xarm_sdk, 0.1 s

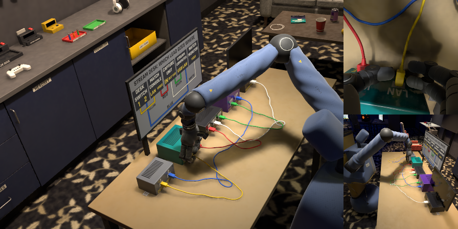R 675 170 835, 5 -3 -100, -40 91 -5, 21, tips 0 -22 158, 15 21 160, -15 21 160. Base. Camera -437 959 2022, 69 -44 -57, -61 -78 -13
arm.set_servo_cartesian([674.7, 169.8, 834.7, -177.2, 2.0, -156.1])
arm.set_gripper_position(119)
arm.move_thumb(0.0, -22.4, 158.1)
arm.move_index(15.2, 21.3, 159.7)
arm.move_middle(-15.2, 21.5, 159.7)
base.move(0.0, 0.0, 0.0)

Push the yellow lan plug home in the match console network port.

arm.set_servo_cartesian([674.6, 169.8, 834.7, -177.1, 2.0, -156.1])
arm.set_gripper_position(84)
arm.move_thumb(0.0, -19.9, 158.1)
arm.move_index(15.2, 17.4, 159.6)
arm.move_middle(-15.2, 17.6, 159.6)
base.move(0.1, 0.0, 0.0)
